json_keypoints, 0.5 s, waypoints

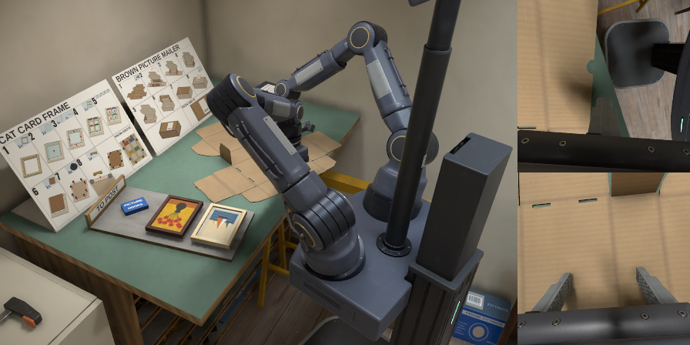R 537 -125 898, 7 40 -91, 98 -18 0, 90. L 343 -36 928, -14 2 -99, -98 16 14, 0. Base. Camera -393 897 1803, 56 -59 -58, -73 -68 0
{"right": {"points": [528.7, -173.7, 1007.0, 483.6, -115.4, 897.6, 591.4, -135.0, 897.6]}, "left": {"points": [359.4, -38.9, 1046.4, 333.4, -34.4, 928.9, 353.0, -37.7, 926.2]}, "base": [0.0, 0.0, 0.000]}

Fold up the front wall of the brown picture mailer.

{"right": {"points": [528.3, -173.0, 996.1, 482.6, -115.3, 886.5, 590.8, -135.1, 886.2]}, "left": {"points": [359.1, -39.7, 1011.8, 332.4, -34.9, 894.5, 352.4, -38.4, 891.6]}}
